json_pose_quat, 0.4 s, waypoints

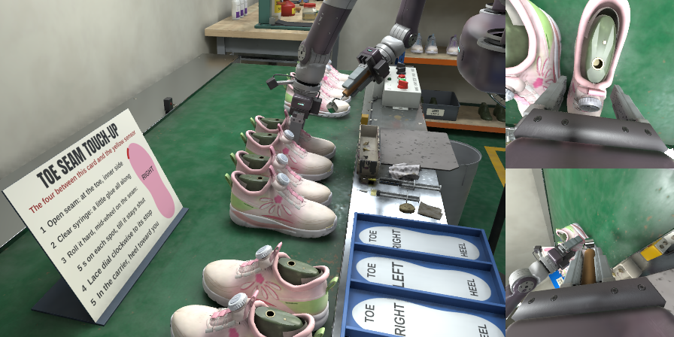R 419 -230 128, 49 63 -60, -37 -47 -80, 22. L 506 -15 47, 16 4 -99, 19 -98 -1, 83. Base. Camera 149 1017 512, 38 -81 -46, -91 -42 0
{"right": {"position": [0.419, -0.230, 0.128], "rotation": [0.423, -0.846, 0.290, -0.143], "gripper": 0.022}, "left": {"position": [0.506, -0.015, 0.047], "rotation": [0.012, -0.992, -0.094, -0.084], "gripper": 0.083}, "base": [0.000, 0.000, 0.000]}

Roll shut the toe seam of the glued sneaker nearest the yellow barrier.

{"right": {"position": [0.418, -0.230, 0.128], "rotation": [0.424, -0.846, 0.289, -0.144], "gripper": 0.012}, "left": {"position": [0.506, -0.015, 0.041], "rotation": [0.011, -0.991, -0.102, -0.087]}, "base": [0.000, 0.000, -0.001]}
